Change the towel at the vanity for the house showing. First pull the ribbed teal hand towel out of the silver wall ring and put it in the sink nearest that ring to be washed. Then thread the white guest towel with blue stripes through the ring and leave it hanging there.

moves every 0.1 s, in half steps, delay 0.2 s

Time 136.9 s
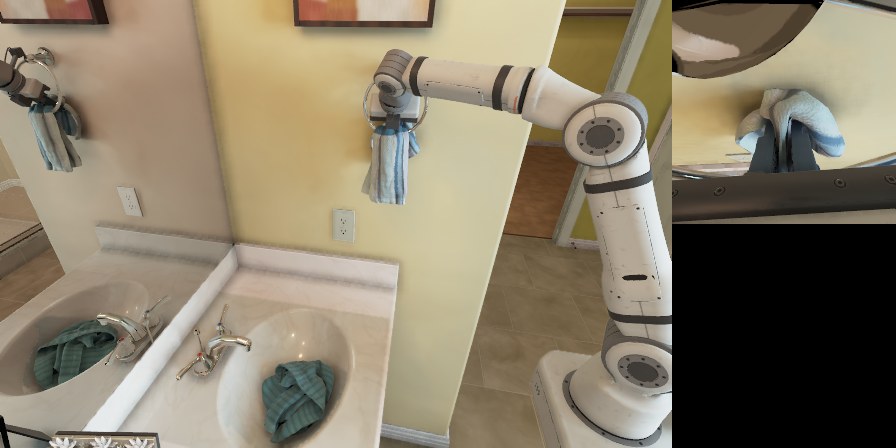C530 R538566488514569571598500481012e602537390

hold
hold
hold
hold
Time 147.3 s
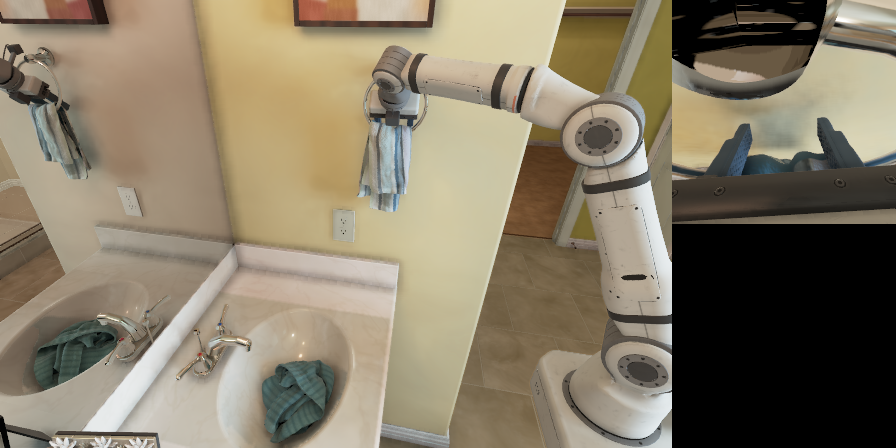C530 R538564488515569571598500479066e601537390

hold
hold
hold
hold
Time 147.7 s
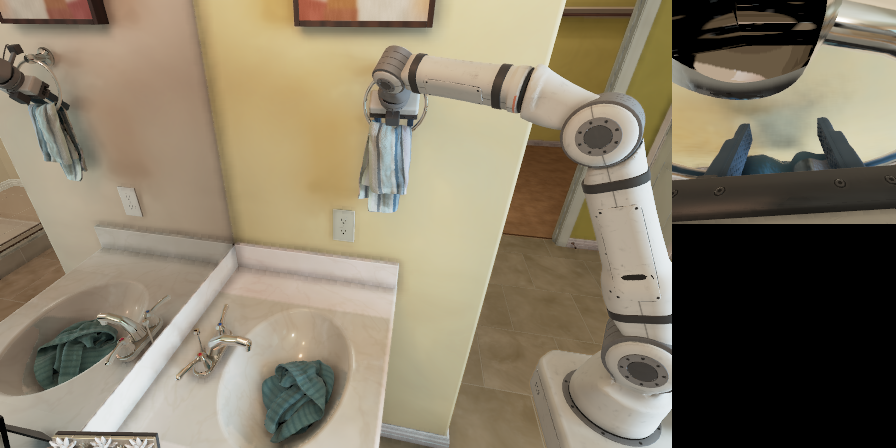C530 R538564488515569571598500479066e601537390

hold
hold
hold
hold
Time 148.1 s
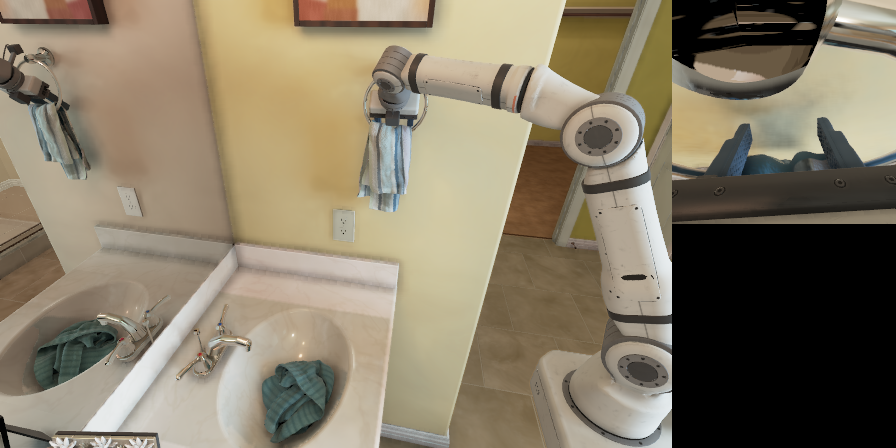C530 R538564488515569571598500479066e601537390

hold
hold
hold
hold
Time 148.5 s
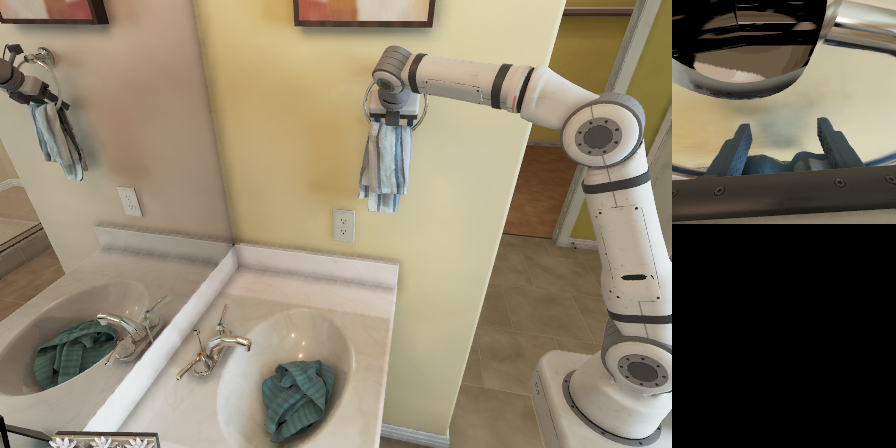C530 R538564488515569571598500479066e601537390

R502488502510500497500
R501476504523500495500
R502464502531500494500
R500456500533500494500
